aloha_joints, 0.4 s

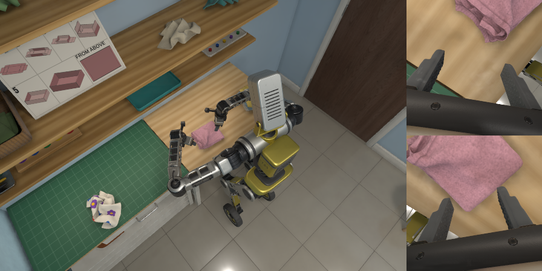R joints 71 8 -78 103 -114 95 36, 374 63 885, 12 13 -98, 81 -59 2, 61. L joints 47 82 -50 120 -82 73 -24, 367 286 910, 11 -36 -92, -86 -50 9, 78. Torso joints 375. Base. Camera -327 630 2303, 42 -28 -86, -59 -81 -3
[0.820, 1.437, -0.864, 2.103, -1.429, 1.271, -0.426, 0.71, 1.238, 0.148, -1.367, 1.792, -1.984, 1.654, 0.621, 0.55, 0.375, 0.000, 0.000, 0.000]

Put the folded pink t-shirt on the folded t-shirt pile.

[0.797, 1.488, -0.863, 2.134, -1.389, 1.211, -0.566, 0.74, 1.188, 0.164, -1.317, 1.770, -1.996, 1.697, 0.859, 0.58, 0.375, 0.000, 0.000, 0.000]
